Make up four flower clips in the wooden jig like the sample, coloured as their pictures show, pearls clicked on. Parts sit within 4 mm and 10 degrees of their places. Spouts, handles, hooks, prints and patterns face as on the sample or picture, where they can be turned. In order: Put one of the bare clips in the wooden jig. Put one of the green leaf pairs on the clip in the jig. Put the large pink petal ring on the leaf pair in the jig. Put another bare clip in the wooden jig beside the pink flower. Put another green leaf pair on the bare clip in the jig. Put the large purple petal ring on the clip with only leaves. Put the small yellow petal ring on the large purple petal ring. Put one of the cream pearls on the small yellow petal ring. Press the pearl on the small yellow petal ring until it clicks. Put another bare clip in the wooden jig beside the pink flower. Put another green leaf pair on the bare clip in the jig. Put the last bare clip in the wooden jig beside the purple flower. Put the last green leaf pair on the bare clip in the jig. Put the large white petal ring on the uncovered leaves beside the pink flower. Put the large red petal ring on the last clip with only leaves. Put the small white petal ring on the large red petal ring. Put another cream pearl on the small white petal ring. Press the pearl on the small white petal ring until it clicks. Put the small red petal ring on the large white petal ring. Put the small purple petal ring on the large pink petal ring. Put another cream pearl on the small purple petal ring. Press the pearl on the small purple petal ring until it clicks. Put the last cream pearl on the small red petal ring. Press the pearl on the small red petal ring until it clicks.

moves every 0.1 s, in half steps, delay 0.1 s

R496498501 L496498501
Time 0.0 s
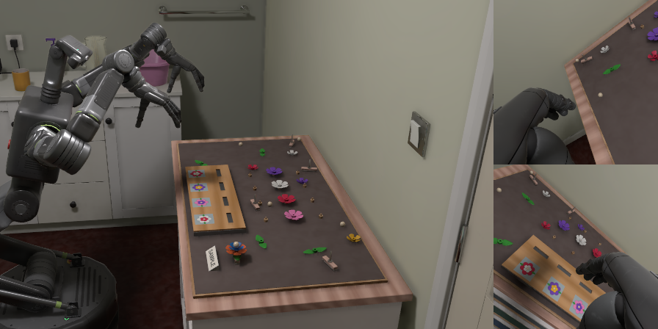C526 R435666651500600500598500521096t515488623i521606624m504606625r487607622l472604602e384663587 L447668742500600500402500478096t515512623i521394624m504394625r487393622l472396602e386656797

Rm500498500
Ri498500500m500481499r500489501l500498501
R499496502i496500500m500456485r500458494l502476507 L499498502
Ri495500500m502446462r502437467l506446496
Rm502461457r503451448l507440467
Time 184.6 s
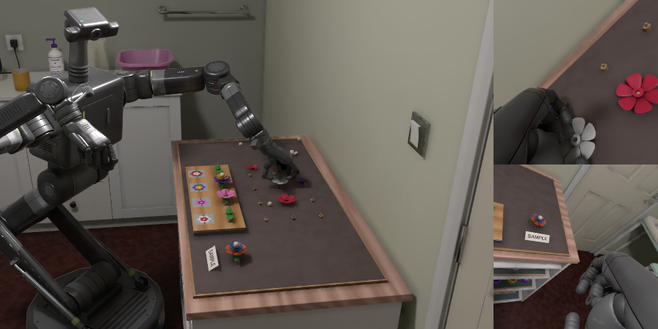C526 R411664563500600500589500455014t517527606i518567608m506543574r490540566l479539560e322652551 L532716660500600500400500499027t516482607i516424608m506457570r490459562l479460556e477652733

L460430444500494500500
L445448427500494500500
L438472416500492500500
L435484411500492500500
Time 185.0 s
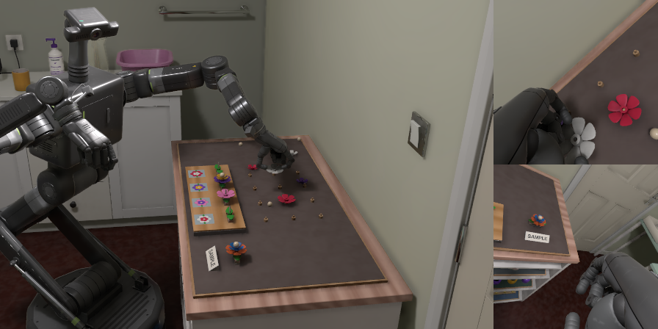C526 R411664563500600500589500455014t517527606i518567608m506543574r490540566l479539560e322652551 L524705649500600499400500495027t516482607i516424608m506457570r490459562l479460556e476646722

L433494411500494500500
L433496411498494500500
L434498413498492500500
L436498413500492500500
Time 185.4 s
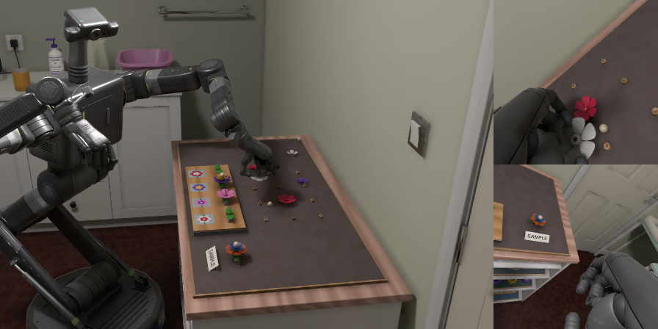C526 R411664563500600500589500455014t517527606i518567608m506543574r490540566l479539560e322652551 L511703630500600499401500490027t516482607i516424608m506457570r490459562l479460556e473646705

L434502413500494500500
L436504417500494500500
L446506429498494500500
L455510441e468532436
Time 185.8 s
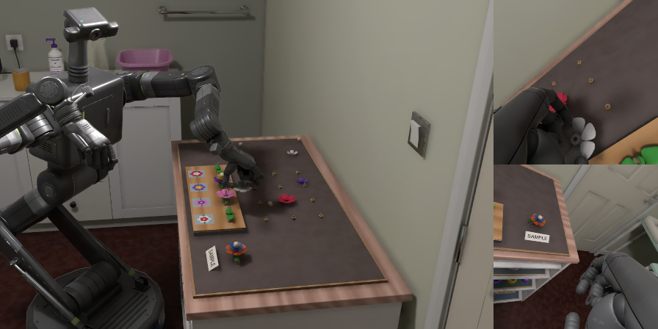C526 R411664563500600500589500455014t517527606i518567608m506543574r490540566l479539560e322651551 L498704613500600500401500485027t516482607i516424608m506457570r490459562l479460556e465648687

L467516459498498500500e478542452
L479522474500498500500e484540469
L489516488e489524482
hold
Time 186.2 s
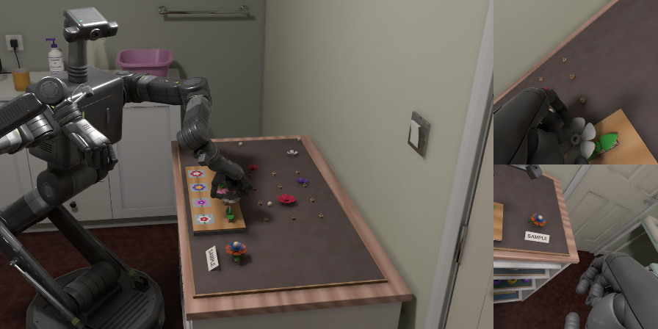C526 R411664563500600500589500455014t517527606i518567608m506543574r490540566l479539560e322651551 L493708605500600499401500483027t516482607i516424608m506457570r490459562l479460556e462655680

L499498502
hold
hold
L500498502
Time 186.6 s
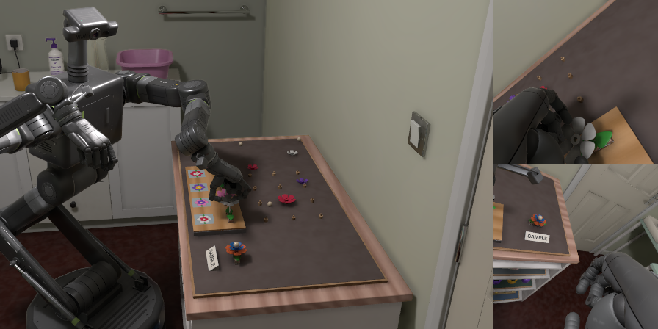C526 R411664563500600500589500455014t517527606i518567608m506543574r490540566l479539560e322651551 L492709604500600499401500483027t516482607i516424608m506457570r490459562l479460556e462655680

L502500501496500501500
L502504501494500499500e505514505
L501506504494500499500e508520508
L499508504494502499500e510522506
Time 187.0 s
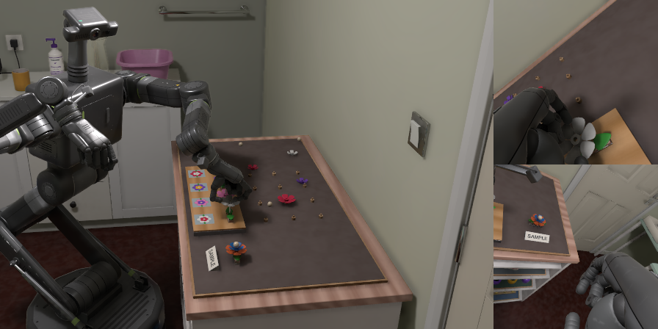C526 R411664563500600500589500455014t517527606i518567608m506543574r490540566l479539560e322651551 L493710604500600496401499483027t516482607i516424608m506457570r490459562l479460556e463657682

L499506502e505514505
L500508502
L499506502
L499508502
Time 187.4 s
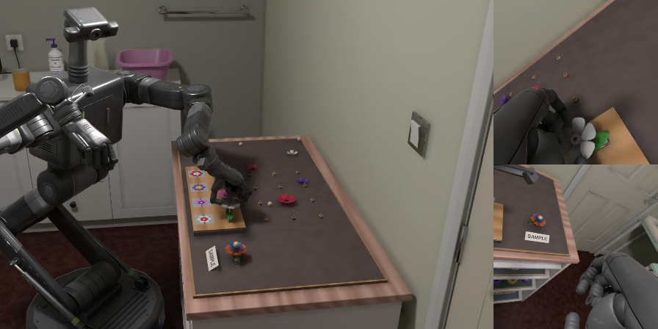C526 R411664563500600500589500455014t517527606i518567608m506543574r490540566l479539560e322651551 L493712604500600494401499484027t516482607i516424608m506457570r490459562l479460556e464659683

L499508502
L500510502
L499508502
L499508502
